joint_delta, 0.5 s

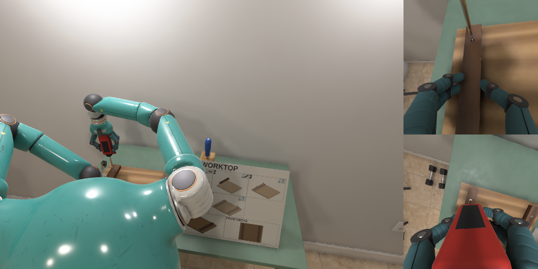R joints 103 19 -73 60 -92 91 -26, 536 54 181, 4 -1 -100, -3 -100 1, 35, tips 0 -26 145, 12 26 146, -12 27 146. L joints 106 38 -118 120 -141 65 15, 450 82 40, 56 0 -83, -31 -92 -22, 28, tips 0 23 145, 12 -20 147, -12 -24 146. Torso joints 469. Base. Camera -359 -167 886, 78 -18 -60, -20 -98 3

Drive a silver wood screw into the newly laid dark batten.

R503501501500502503500485t500534485i500471490m500473491 L498498498497501499498485t500488497i500515495m500512497 B500500500
